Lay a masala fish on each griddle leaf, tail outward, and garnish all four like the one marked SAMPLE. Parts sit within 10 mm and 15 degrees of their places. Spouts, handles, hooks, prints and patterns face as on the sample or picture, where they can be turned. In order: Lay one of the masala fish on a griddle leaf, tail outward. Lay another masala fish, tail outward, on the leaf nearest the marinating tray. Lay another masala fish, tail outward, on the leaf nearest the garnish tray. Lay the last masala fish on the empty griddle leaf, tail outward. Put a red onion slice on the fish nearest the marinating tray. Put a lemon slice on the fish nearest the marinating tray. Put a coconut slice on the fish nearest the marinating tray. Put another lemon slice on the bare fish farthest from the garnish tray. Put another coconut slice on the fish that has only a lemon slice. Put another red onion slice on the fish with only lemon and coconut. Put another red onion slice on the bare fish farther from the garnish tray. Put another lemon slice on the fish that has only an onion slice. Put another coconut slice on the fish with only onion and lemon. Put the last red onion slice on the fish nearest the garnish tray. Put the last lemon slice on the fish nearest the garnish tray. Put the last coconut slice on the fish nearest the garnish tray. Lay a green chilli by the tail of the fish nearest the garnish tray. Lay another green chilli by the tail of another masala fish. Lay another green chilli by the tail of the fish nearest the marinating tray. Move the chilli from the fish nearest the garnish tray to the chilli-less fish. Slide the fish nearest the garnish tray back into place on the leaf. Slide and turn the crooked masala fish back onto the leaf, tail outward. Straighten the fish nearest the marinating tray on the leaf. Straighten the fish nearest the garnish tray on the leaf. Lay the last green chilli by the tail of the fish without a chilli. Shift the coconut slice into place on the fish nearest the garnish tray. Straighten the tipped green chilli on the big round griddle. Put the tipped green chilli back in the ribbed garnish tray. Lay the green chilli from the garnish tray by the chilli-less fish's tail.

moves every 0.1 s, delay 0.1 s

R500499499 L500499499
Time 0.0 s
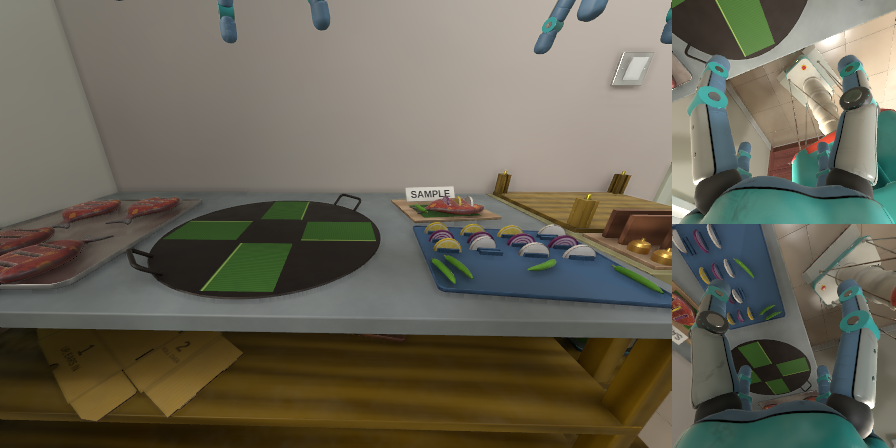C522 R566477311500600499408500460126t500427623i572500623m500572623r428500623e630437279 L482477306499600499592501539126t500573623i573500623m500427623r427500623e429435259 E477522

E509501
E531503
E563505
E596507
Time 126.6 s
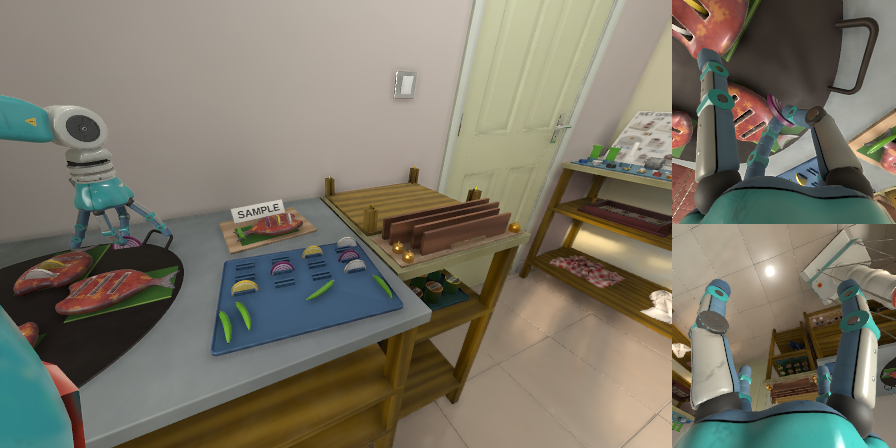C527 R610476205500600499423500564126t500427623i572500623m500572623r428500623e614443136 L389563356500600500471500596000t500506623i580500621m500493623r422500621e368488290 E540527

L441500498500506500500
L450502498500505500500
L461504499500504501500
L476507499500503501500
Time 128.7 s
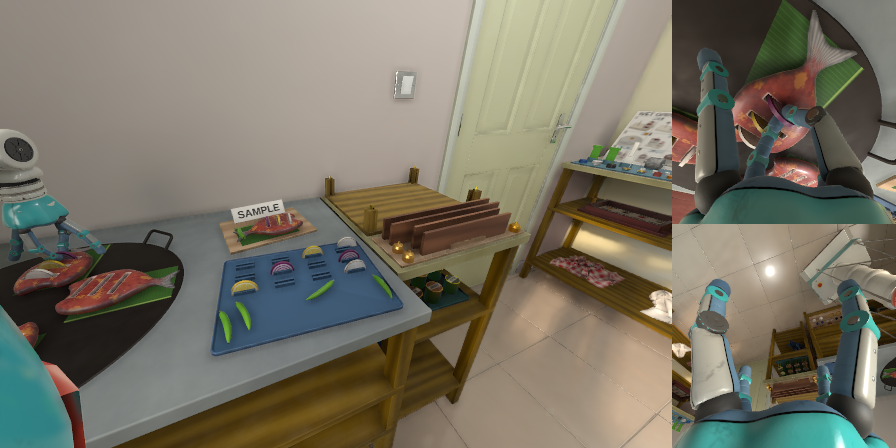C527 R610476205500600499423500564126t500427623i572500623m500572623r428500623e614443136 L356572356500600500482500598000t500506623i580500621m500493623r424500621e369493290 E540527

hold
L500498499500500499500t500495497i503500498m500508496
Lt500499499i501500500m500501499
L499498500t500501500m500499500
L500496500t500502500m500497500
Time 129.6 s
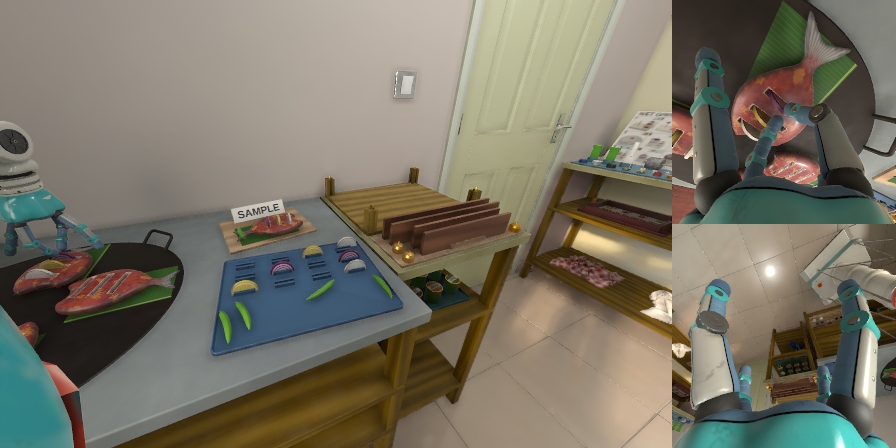C527 R610475205500600499423500564126t500427623i572500623m500572623r428500623e614443136 L357567356500600500482500598009t500511623i581500620m500489623r424500621e368490288 E540527

L549489498500498500500i508500494m500497500r487500492
L559495498500498500500i506500495r491500493
L563499498500498500500i506500495r493500494
L563499498i506500495r495500496e506505511
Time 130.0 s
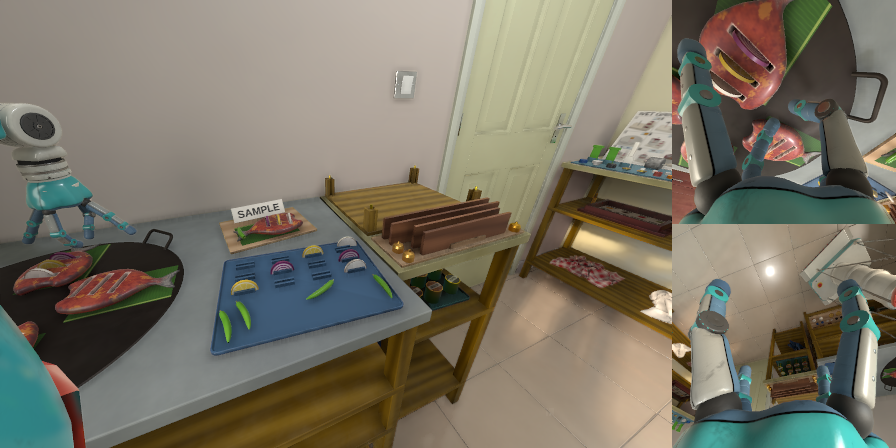C527 R610475205500600499423500564126t500427623i572500623m500572623r428500623e614443137 L377562355500600500480500598018t500516623i590500614m500484623r409500613e366486287 E540527

L563499498500498499500i505500496
L563499498
L563499498500498500500
L563499498500497500500
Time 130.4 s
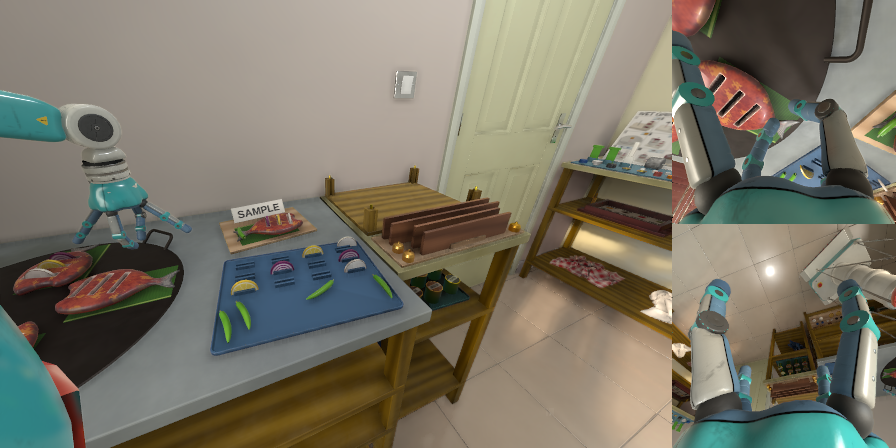C527 R610475205500600499423500564126t500427623i572500623m500572623r428500623e614443136 L408562354500600500478500598018t500516623i596500608m500484623r404500609e372489297 E540527

L563498498
L563498497500498499500e526524525
L563499497500498499500e531529525
L563499497500498499500e537529526
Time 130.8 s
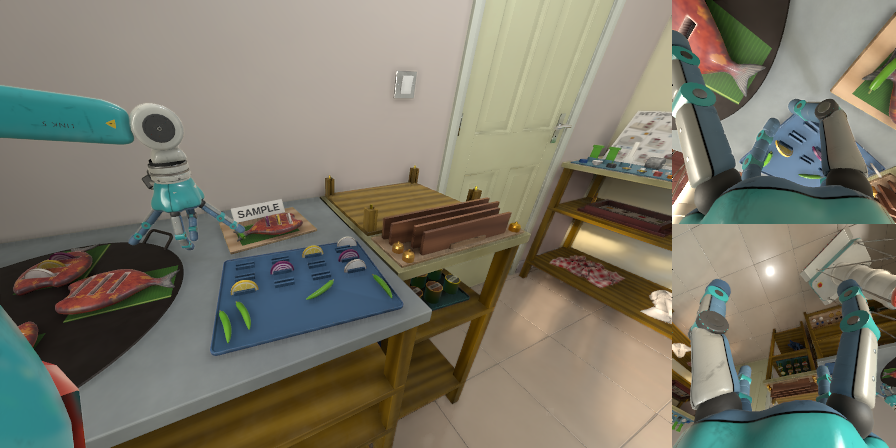C527 R610475205500600499423500564126t500427623i572500623m500572623r428500623e613443136 L433562353500600500475500597018t500516623i597500608m500484623r404500609e380495306 E540527

L563499498500498500500
L561499498500498500500
L553502498
L542505498500499499500
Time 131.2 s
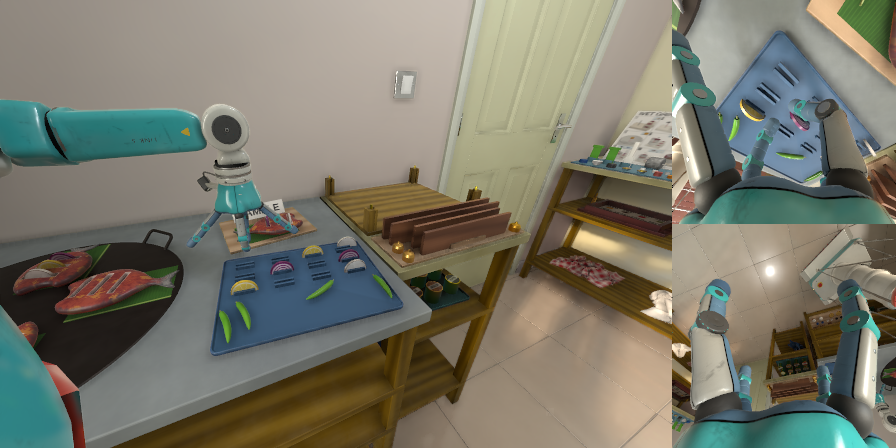C527 R610475205500600499423500564126t500427623i572500623m500572623r428500623e613443136 L461562352500600500472500596018t500516623i597500608m500484623r404500609e398507317 E540527

L526509499
L511510499
L503506499
hold
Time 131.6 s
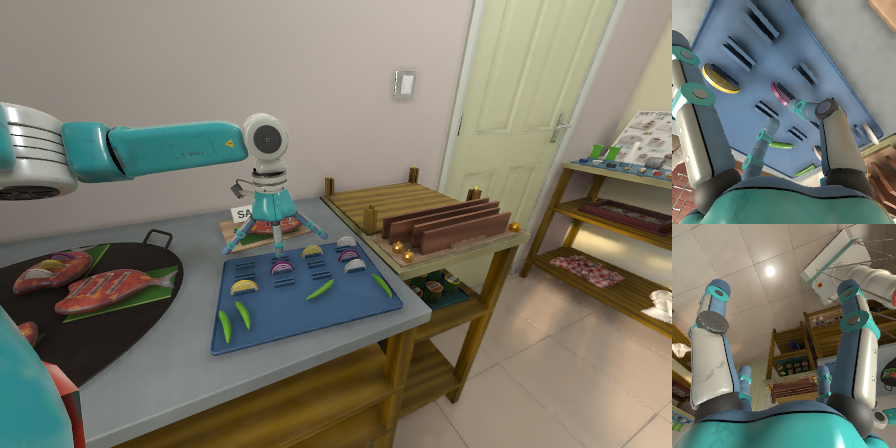C527 R610475205500600499423500564126t500427623i572500623m500572623r428500623e613443136 L474566351500600500471500596018t500516623i596500608m500484623r404500609e408513320 E540527

hold
hold
L499508500500499500500t500495500m500505500
L499517500
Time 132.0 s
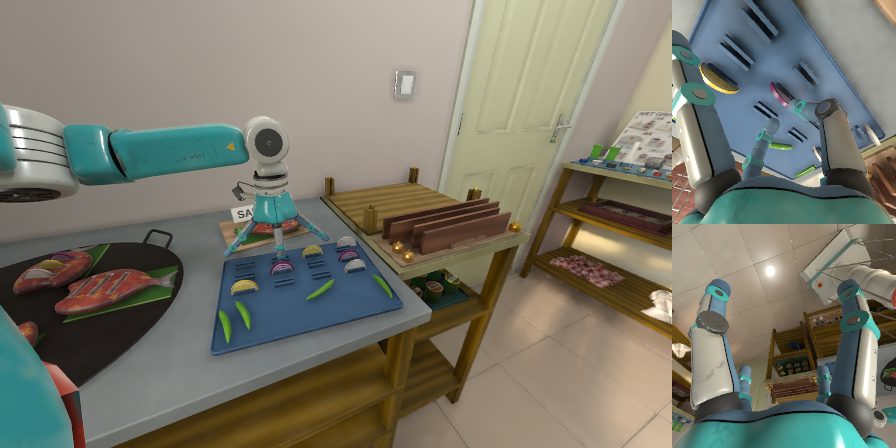C527 R610475205500600499423500564126t500427623i572500623m500572623r428500623e613443136 L474568351500600500471500596017t500515623i596500608m500485623r404500609e409514319 E540527

L499518500t500495500m500505500
L499513500t500495500m500506500
L500507500t500495500m500505500
Lt500495500m500506500
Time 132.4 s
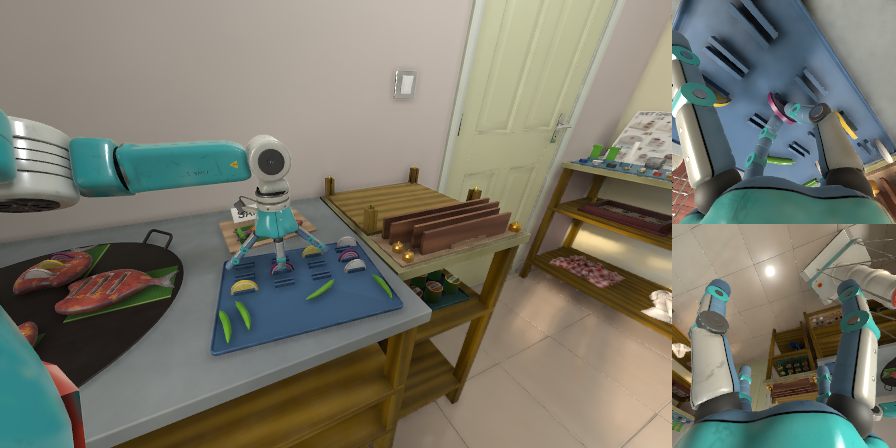C527 R610475205500600499423500564126t500427623i572500623m500572623r428500623e613443136 L474575351500600500470500596006t500509623i596500608m500490624r404500609e409516318 E540527

L500499500t500495500m500506500
L500497499t500498498m500505497
L500490499t500495496i498500502m500510494r502500501
L498482499t500491494i495500504m500514490r505500504
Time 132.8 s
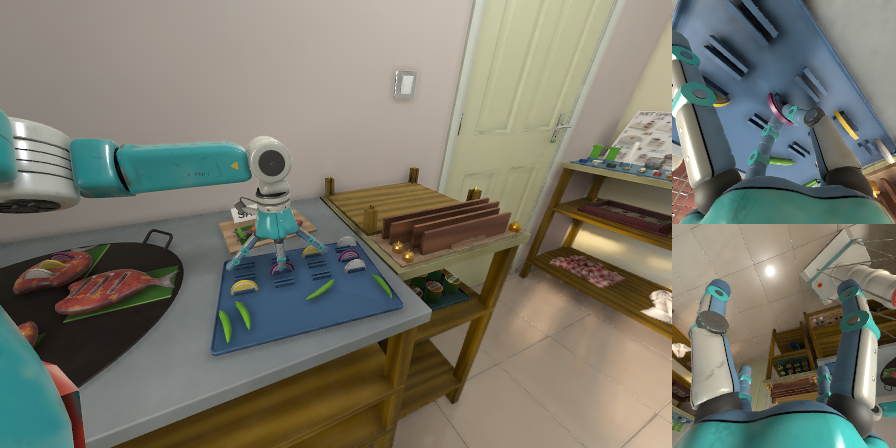C527 R610475205500600499423500564126t500427623i572500623m500572623r428500623e613443136 L474574351500600500470500596002t500507624i596500608m500492624r404500609e409516318 E540527

L492474495i493500505r505500504
L484472489t500490494i494500505r505500504
L469480480500501500500i495500504r505500504
L456490471t500491495i494500504r505500504e455484477
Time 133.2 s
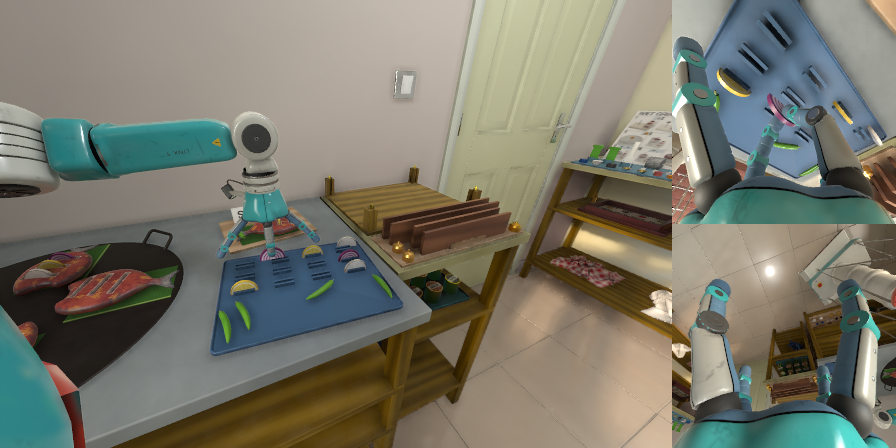C527 R610475205500600499423500564126t500427623i572500623m500572623r428500623e613443136 L466563346500600500471500596000t500506623i590500614m500493623r410500614e400509317 E540527

L449496467500502500500r506500504
L448498466i495500503r506500504
L450499467499502500500i494500503r505500503
L451500467499502501500i494500503r505500503e460470461
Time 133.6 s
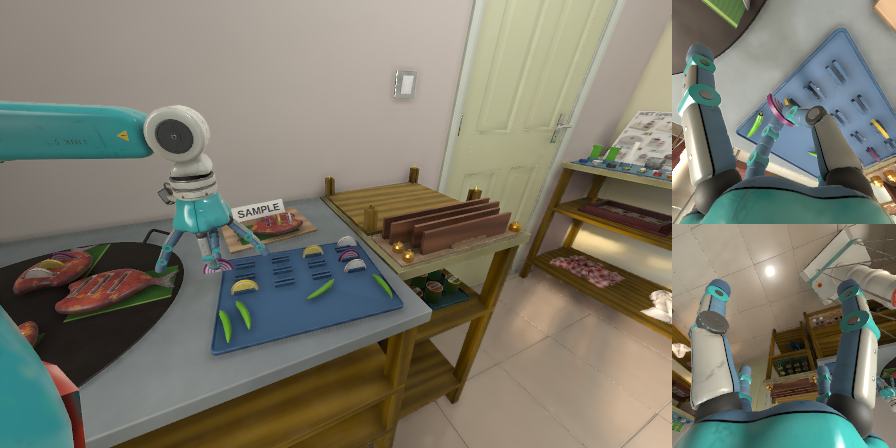C527 R610475205500600499423500564126t500427623i572500623m500572623r428500623e614443137 L447562334501600501473500596000t500507623i584500618m500493623r416500618e383501306 E540527

L450500466500502501500e464483449
L448500465500502500500i494500503r503500502e467485441
L446501465499502500500e471480439
L447500465499502501500e478484435
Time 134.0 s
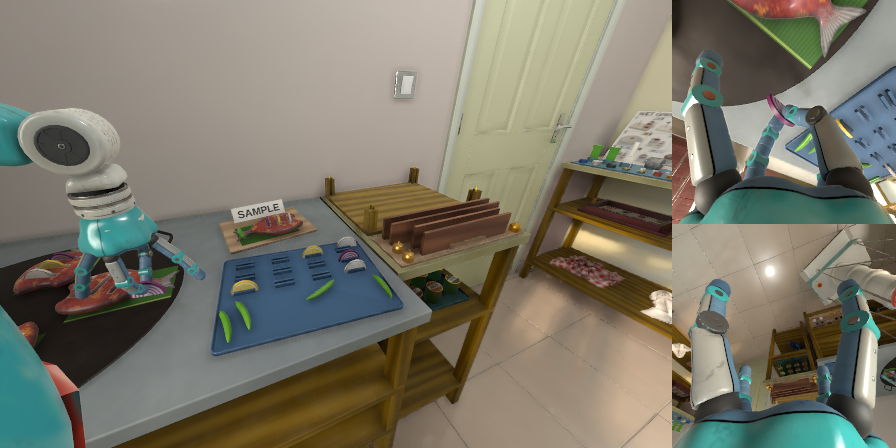C527 R610475205500600499423500564126t500427623i572500623m500572623r428500623e614443137 L425563319501600500476500597000t500507623i578500621m500493623r420500620e367491285 E540527

L447499465500502501500e488500423
L447500465r499500499e498512414
L447500465500501501500e509516416
L449500466499502501500e519519425
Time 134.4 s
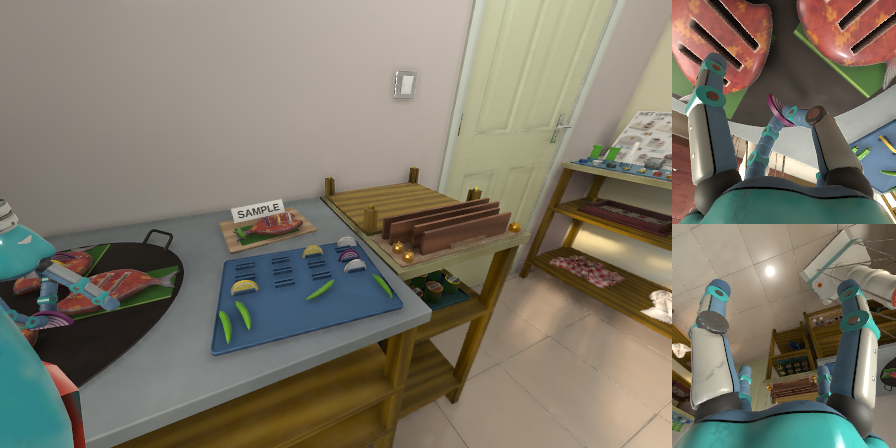C527 R610475205500600499423500564126t500427623i572500623m500572623r428500623e614443137 L401563304501600501478500598000t500507623i575500622m500493623r420500620e361490251 E540527

L457503471499502500500m500513493r501500501e523520440
L467506477r503500501e522518458
L479508485500501501500e517515476
L489510492500501501500r500500499e511512489
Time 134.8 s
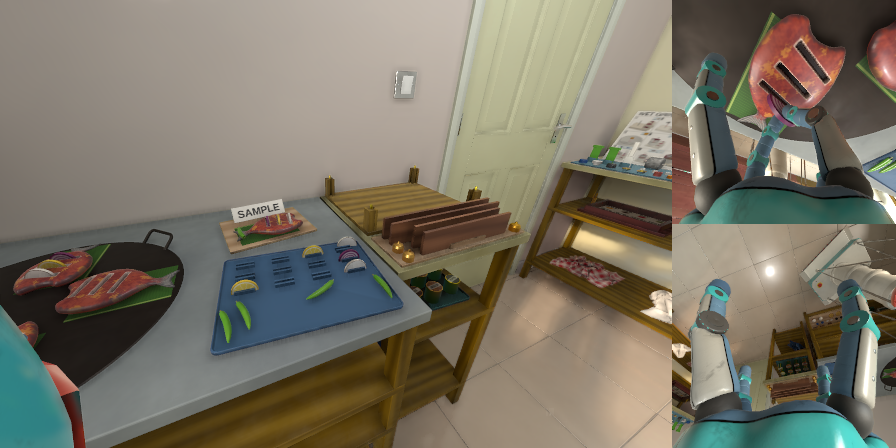C527 R610475205500600499423500564126t500427623i572500623m500572623r428500623e614443137 L384564293501600500480500598000t500506623i575500622m500493623r421500621e369497224 E540527

L496507497m500513492r502500501e505507497
Le502504500
hold
hold
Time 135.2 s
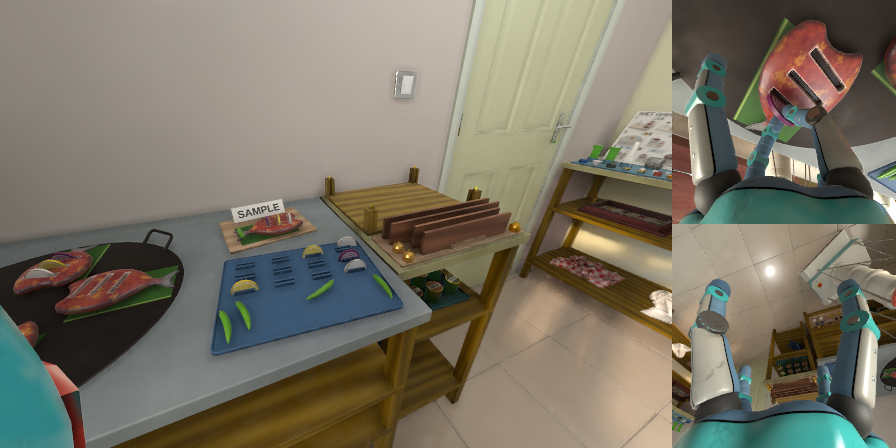C527 R610475205500600499423500564126t500427623i572500623m500572623r428500623e614443136 L382567291500600500481500598000t500507623i575500622m500493623r423500622e373501221 E540527

hold
hold
L501500502
hold
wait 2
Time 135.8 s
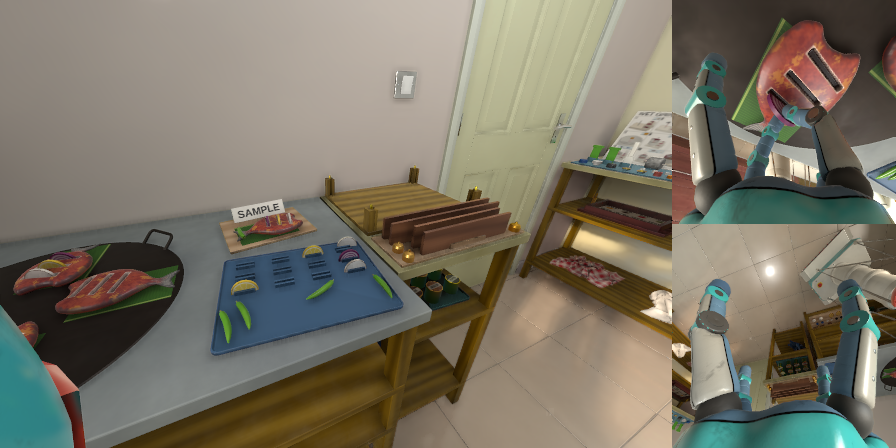C527 R610475205500600499423500564126t500427623i572500623m500572623r428500623e614443136 L382567292500600500481500598000t500507623i575500622m500493623r424500622e372501221 E540527

L501499500
L502501500500501500500e503506500
L503503500e506511500
L502504500e506510499
L500504500e505509500
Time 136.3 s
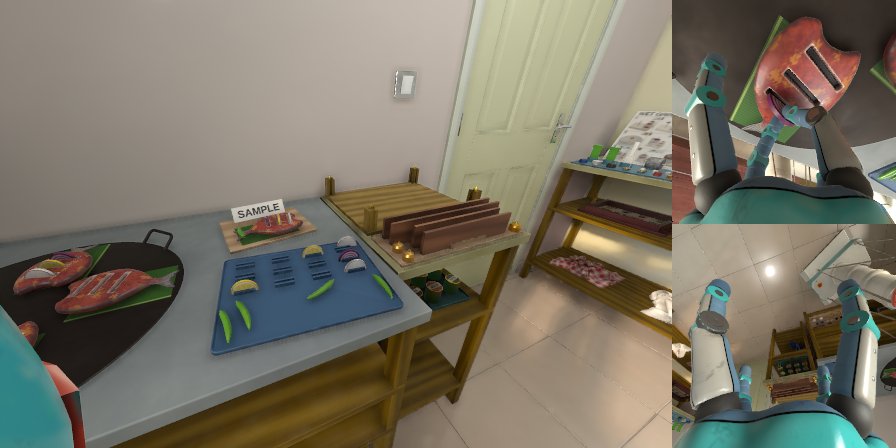C527 R610475205500600499423500564126t500427623i572500623m500572623r428500623e614443137 L383568292500600500482500598000t500507623i575500622m500493623r424500622e374504221 E540527

L500505500e506510500
L500505500e506509499
L500504500e506508499
L500503500e504507500
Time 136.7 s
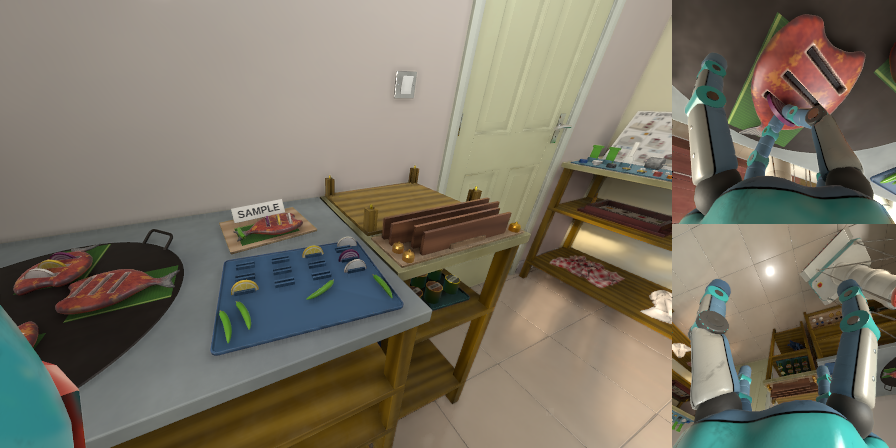C527 R610475205500600499423500564126t500427623i572500623m500572623r428500623e614443137 L383571292500600500482500598000t500507623i575500622m500493623r424500622e376507221 E540527

hold
hold
R500499500
hold
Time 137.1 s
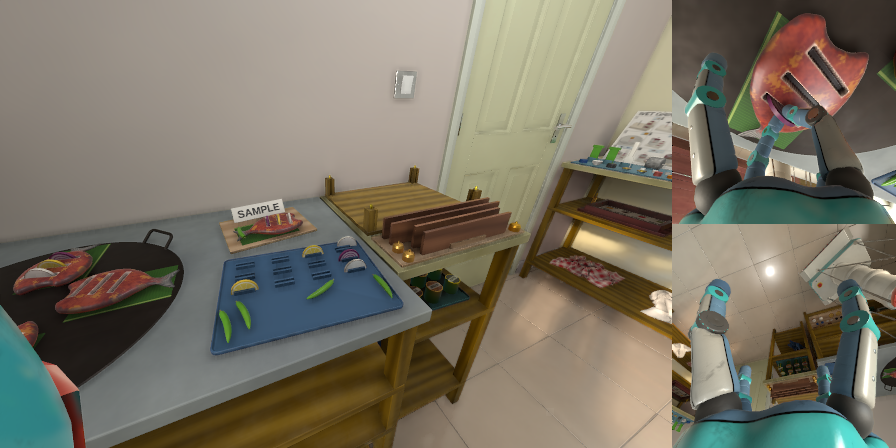C527 R610475205500600499423500564126t500427623i572500623m500572623r428500623e614443137 L383571292500600500482500598000t500507623i575500622m500493623r424500622e377509221 E540527

hold
hold
hold
hold
